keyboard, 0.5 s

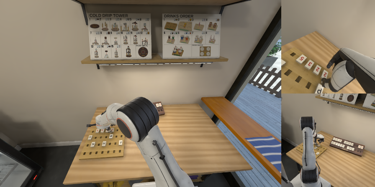R -263 743 539, 1 100 2, -7 -1 100, 27, tips 21 33 177, 21 101 178, 9 61 105, -14 57 94, -30 56 85. Base. Camera 805, 0 56 83, 100 0 0

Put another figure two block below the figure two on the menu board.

> f3 x1
